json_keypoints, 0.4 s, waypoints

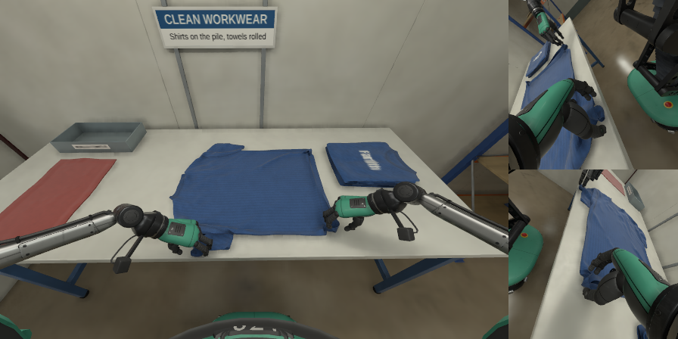R 383 -277 862, 0 -1 -100, 30 95 -1, 37, tips 15 21 124, 24 73 125, 6 73 125, -10 40 67, -22 39 60. L 309 188 844, 1 0 -100, -5 100 0, 64, tips 15 -7 124, 24 -86 126, 7 -86 125, -10 -40 66, -21 -39 59. Base. Head 0 43. Camera 98 0 1408, 71 0 -71, 0 -100 0
{"right": {"points": [382.6, -275.7, 981.5, 374.4, -304.0, 861.7, 391.5, -249.2, 861.4], "thumb": [15.2, 20.8, 124.5], "index": [23.7, 73.2, 125.3], "middle": [6.3, 73.2, 125.0], "ring": [-9.8, 40.0, 66.6], "little": [-21.6, 39.1, 60.1]}, "left": {"points": [308.2, 188.7, 964.1, 307.1, 230.5, 844.0, 311.3, 146.4, 844.2], "thumb": [15.1, -7.1, 124.3], "index": [24.1, -86.3, 125.5], "middle": [6.5, -86.2, 124.9], "ring": [-9.5, -40.3, 66.1], "little": [-21.1, -38.7, 59.3]}, "base": [0.0, 0.0, 0.000], "head": [0.001, 0.752]}

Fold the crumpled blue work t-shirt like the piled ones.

{"right": {"points": [382.2, -275.6, 959.1, 379.8, -304.8, 839.2, 386.1, -247.8, 838.9], "thumb": [15.4, 20.9, 124.8], "index": [23.6, 72.9, 125.4], "middle": [6.3, 73.6, 125.4], "ring": [-9.7, 40.0, 66.3], "little": [-21.0, 38.4, 59.4]}, "left": {"points": [307.4, 188.5, 951.6, 305.8, 230.6, 831.5, 310.8, 146.1, 831.6], "thumb": [15.2, -7.4, 124.2], "index": [24.1, -86.5, 125.5], "middle": [6.5, -86.4, 124.9], "ring": [-9.5, -40.4, 66.2], "little": [-20.9, -38.7, 59.3]}, "base": [0.0, 0.3, -0.001], "head": [-0.001, 0.751]}
